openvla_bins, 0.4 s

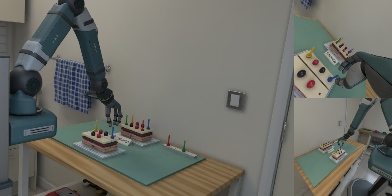R -164 123 1473, -3 98 19, 58 -14 80, 23, tips 15 28 124, 24 66 125, 7 66 126. Base. Camera 572, 10 -98 -19

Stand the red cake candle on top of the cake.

161 119 141 126 135 130 70 128 126 128 128 130 128 127 130 128 128 128 128
